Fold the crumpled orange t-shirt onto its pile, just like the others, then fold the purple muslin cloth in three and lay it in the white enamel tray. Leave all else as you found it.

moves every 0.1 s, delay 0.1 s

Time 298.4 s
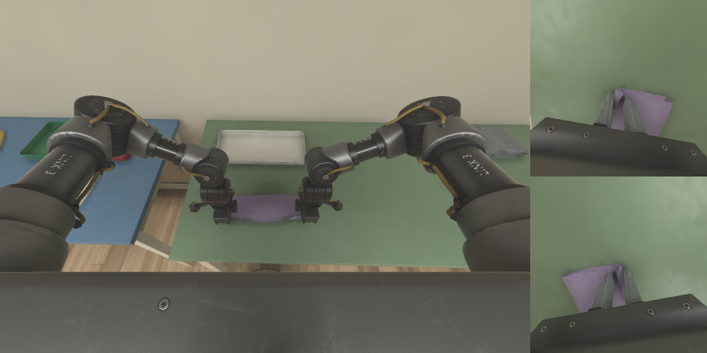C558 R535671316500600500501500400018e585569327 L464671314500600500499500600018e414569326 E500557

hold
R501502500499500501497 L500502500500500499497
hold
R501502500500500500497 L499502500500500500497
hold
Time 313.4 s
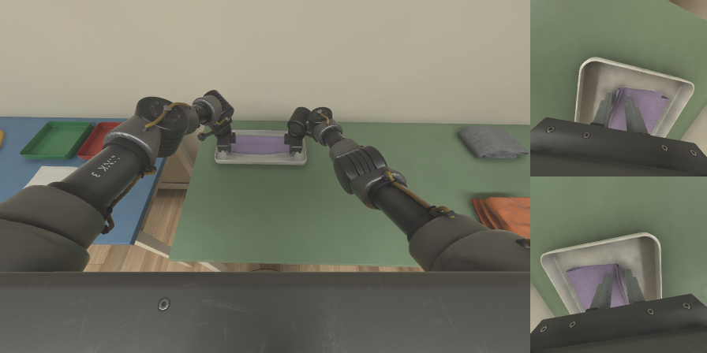C558 R529668392500599516501516401024e557596318 L457668392500599516499484599023e442571327 E500557

R500503491492500500500 L501503490492500500500
R500503492494500500500 L501503492494500500500
R499503494496500500500 L502502495496500500500
R500502497 L499502498498500500500
R500501499499500500500
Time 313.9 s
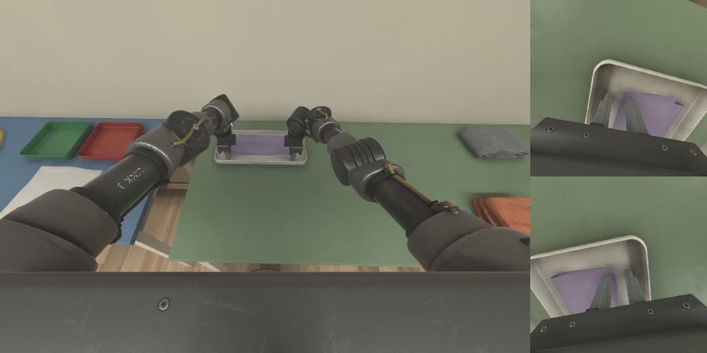C558 R529670387500600504501504400024e554590320 L457669388500600504499496600023e451577324 E500557

hold
hold
hold
Re500504498
Re500513493
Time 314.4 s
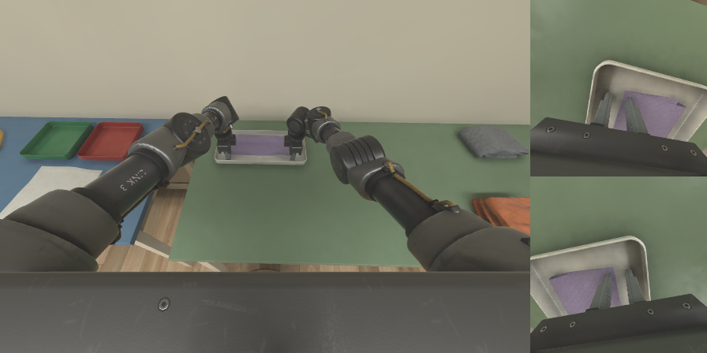C558 R529670387500600504501504400024e554590321 L457670388500600503499497600023e451578324 E500557

Re498521488
Re497523486
Re494520487
Re492517488
R499500500e491514489
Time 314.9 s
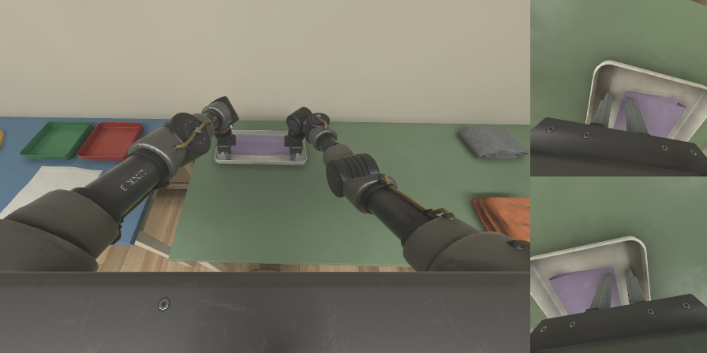C558 R529670387499600503501503400024e553599315 L457670388500600504499496600023e451578324 E500557

Re491511491
Re491508493
R500497500501500499500 L499498500501499500500
R500492500503500499500 L499493500503499500500e487486507
R500486501505500500500 L500486499504500500500e469473512
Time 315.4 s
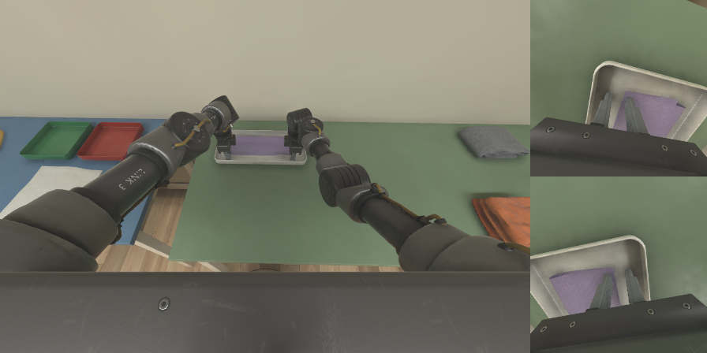C558 R529669387500600504501504400024e549604311 L457670388500600505498495600023e451577324 E500557

R500481500507500500500 L501479499506501500500e454470515
R501475499509500500500 L500474498509501500500e443471511
R502473496511500500500 L498470497511500500500
R506470492513500500500 L494468490513500500500
R511467487515500500500 L491466483515500500500
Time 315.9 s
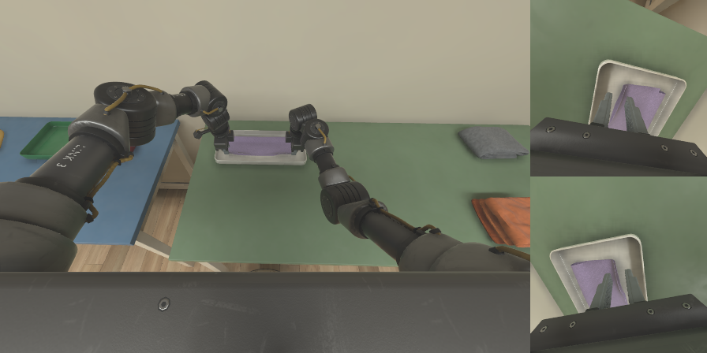C558 R529658386499598520501520402024e551613303 L456658387500598520499480598023e428563329 E500557

R515468482514500500500 L488468477515500500500
R517473479512500500500 L486472475512500500500
R522477478509500500500 L484477473509500500500
R526480476507500500500 L482480473506501500500
R530483474505500500500e510517475 L480484472504501500500
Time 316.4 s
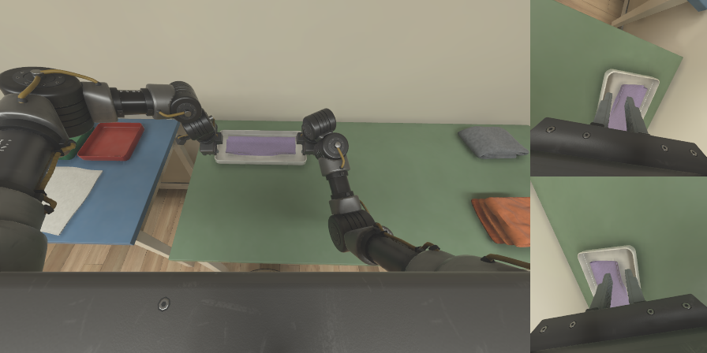C558 R538643377499592540501540408024e557626289 L449643376499591541498459591023e401554324 E500557

R535485471505500500500e509517473 L478486471504500500500
R532489474504500500500e505513476 L480490474503500500500
R525494480e501509481 L485493480502500500500
R515498488501501499500e501505490 L491497489501500500500
R507500496e501502496
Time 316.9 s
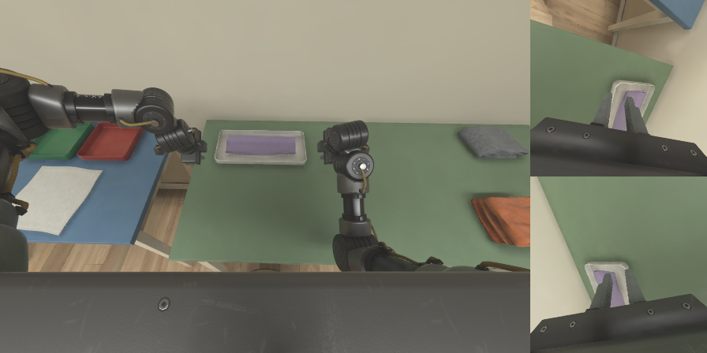C558 R553637365499588547501547412024e560633277 L439637363499588547499453588023e386549318 E500557

Re501500500 L499501500500500500500
hold
R500500500500500500540 L500500499500500500540
R500498496501500500540 L499499496501500500540
R501497492503500500540 L499497492503500500540
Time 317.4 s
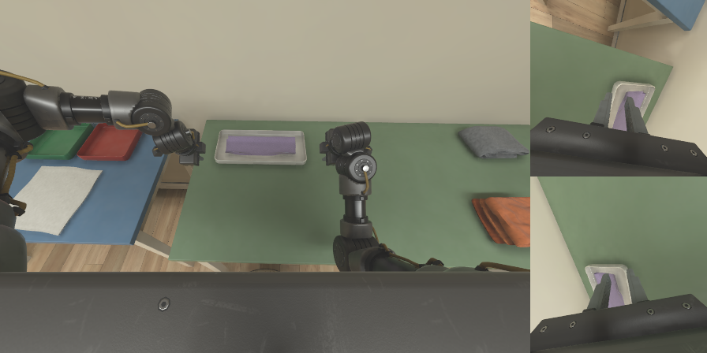C558 R554637364500588547501547412036e560633275 L439637362500588547499453588029e384549316 E500557

R502496486505500500537 L498496486505500500540
R503495481507500500500 L497494481507500500529
R504494477508500500500 L496494477508500500500
R504494477508499500500 L496494477508500500500
R504495482507500500500 L497495482507500500500
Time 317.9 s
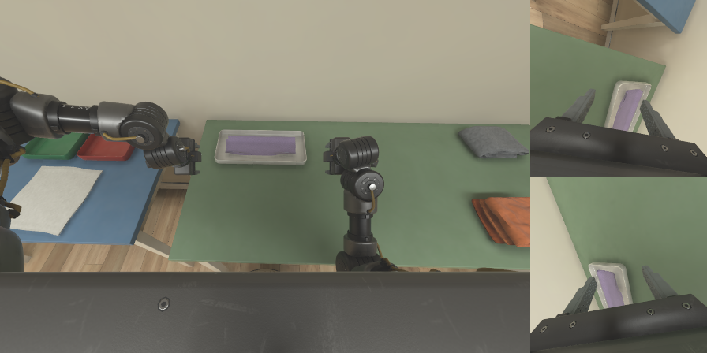C558 R555634355500583556501556417081e561637265 L437634354500583556499444583079e381550314 E500557

R503497487505500500500 L498497487505500500500
R502498493503500500500 L499498493
R501499497 L500499497501500500500
hold
hold
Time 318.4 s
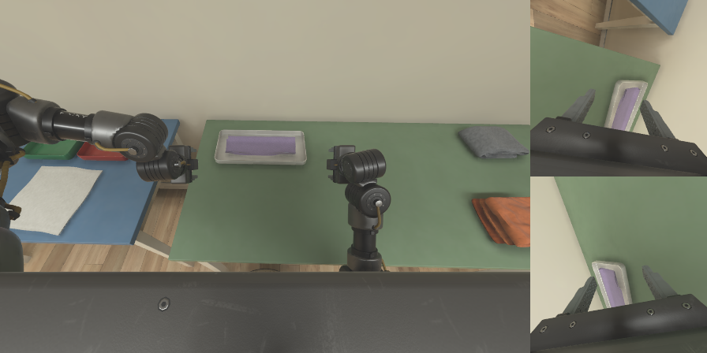C558 R556633350499579562501562421081e562639257 L437633349500579562499438579079e380551314 E500557

hold
L500500500 E488498
E462493
E429487
E403483
E396481
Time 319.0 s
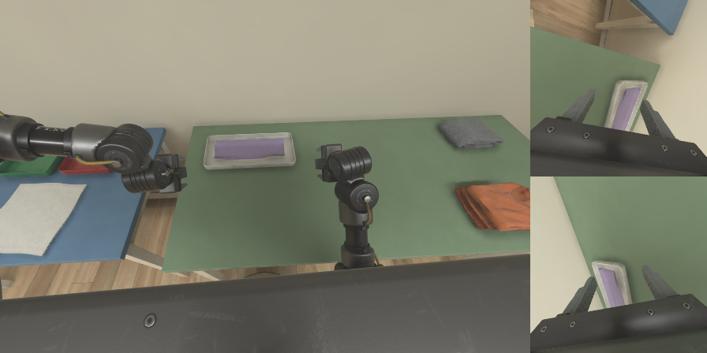C556 R542633356492579561510562422081e559640264 L423633340492579561489438578079e371551299 E493556

R500500500 E409484
E441489
hold
hold
hold
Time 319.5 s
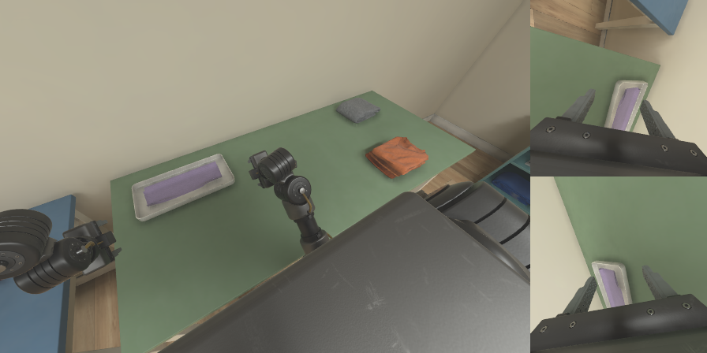C552 R488635361468579553541562433081e540641284 L385635299468579553459438567079e355553240 E469552

hold
hold
hold
hold
hold
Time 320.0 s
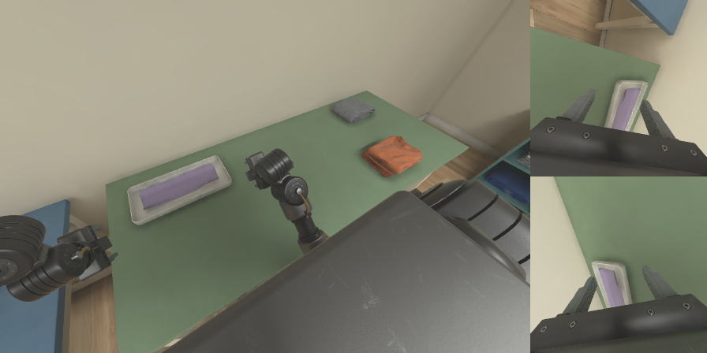C552 R486635361467579552542562433081e540641284 L385635297468579552458438567079e355553238 E469552

hold
hold
hold
hold
hold
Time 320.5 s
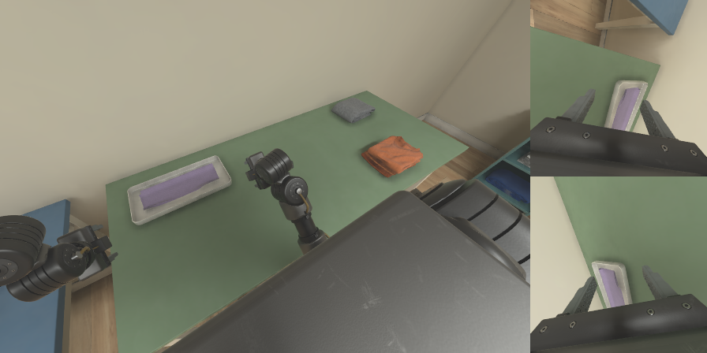C552 R486635361467579552542562433081e540641284 L385635297468579552458438567079e355553238 E469552

done
